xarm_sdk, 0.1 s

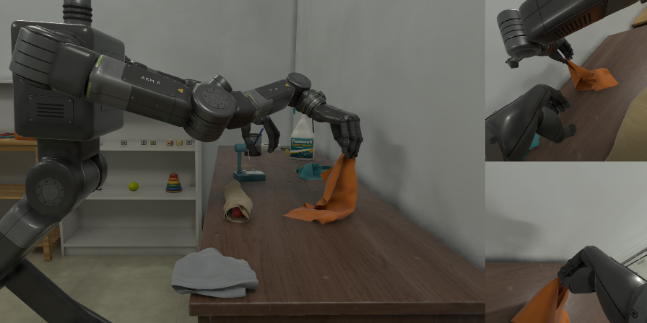R 682 -36 953, 24 -20 -95, 74 -60 31, 0, tips 15 43 124, 25 50 126, 4 48 125, -13 47 121, -28 49 109. L 470 111 937, 22 -10 -97, -90 36 -24, 34, tips 15 -22 125, 21 -72 126, 4 -71 126, -13 -72 122, -27 -74 109. Base. Camera 374 -993 1108, 4 98 -18, 100 -3 1
right.set_servo_cartesian([681.6, -36.4, 952.8, 161.9, 0.2, 50.9])
right.set_gripper_position(0)
right.move_thumb(15.4, 43.0, 124.1)
right.move_index(24.6, 50.5, 125.8)
right.move_middle(3.9, 47.8, 125.1)
right.move_ring(-12.7, 46.8, 121.2)
right.move_little(-27.6, 48.6, 109.4)
left.set_servo_cartesian([469.9, 111.2, 936.7, -166.2, -0.3, -112.1])
left.set_gripper_position(302)
left.move_thumb(14.8, -22.2, 124.6)
left.move_index(20.7, -71.6, 125.6)
left.move_middle(3.7, -71.1, 125.6)
left.move_ring(-12.5, -71.6, 121.6)
left.move_little(-27.4, -73.5, 109.4)
base.move(0.0, 0.0, 0.0)

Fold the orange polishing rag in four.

right.set_servo_cartesian([674.7, -46.0, 969.5, 162.5, -0.1, 54.4])
right.set_gripper_position(2)
right.move_thumb(17.3, 62.3, 115.9)
right.move_index(19.8, 36.5, 119.7)
right.move_middle(4.5, 43.4, 122.5)
right.move_ring(-12.6, 47.1, 121.6)
right.move_little(-27.5, 48.6, 109.4)
left.set_servo_cartesian([471.4, 109.3, 937.9, -166.7, -1.8, -111.8])
left.set_gripper_position(304)
left.move_thumb(14.9, -22.0, 124.6)
left.move_middle(3.7, -71.2, 125.6)
left.move_ring(-12.5, -71.5, 121.6)
left.move_little(-27.3, -73.5, 109.3)
